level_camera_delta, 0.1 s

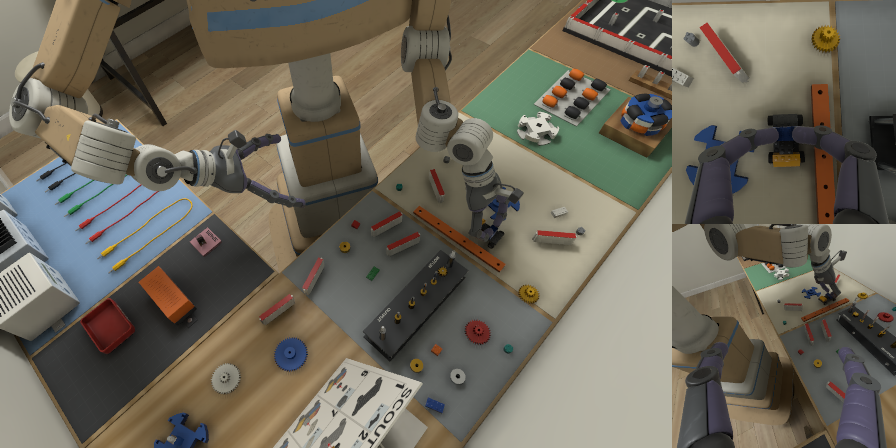R -144 626 504, 75 55 36, 34 16 -93, 126, tips 0 -74 146, 0 74 147. L 281 833 474, 34 89 -31, -68 0 -73, 14, tips 0 17 130, 0 -13 130. Base. Camera 865, -7 85 52, 100 8 0

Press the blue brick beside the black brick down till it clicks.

R500500500 L500500500500500500492t500496500i500505500 B500500500
